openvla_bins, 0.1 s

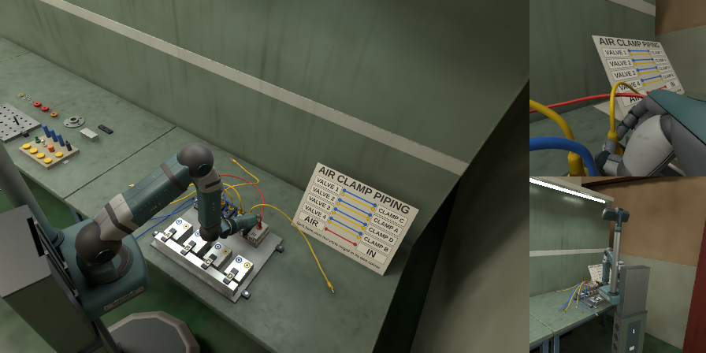R -53 166 1377, 16 -4 99, 98 -7 -16, 1, tips 24 33 108, 19 54 109, 7 45 63. Base. Camera 1156, 9 -71 -70

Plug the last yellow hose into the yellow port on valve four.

128 128 128 128 128 128 0 128 128 128 128 128 128 128 128 128 128 128 128
